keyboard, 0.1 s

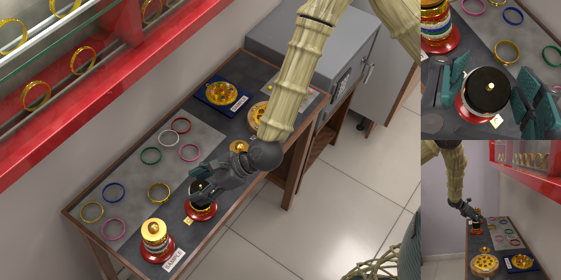R -30 1081 645, -71 70 2, 1 -1 100, 65. Base. Camera 1193, 0 80 60, 100 0 0

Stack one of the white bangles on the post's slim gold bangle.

> f13 x2
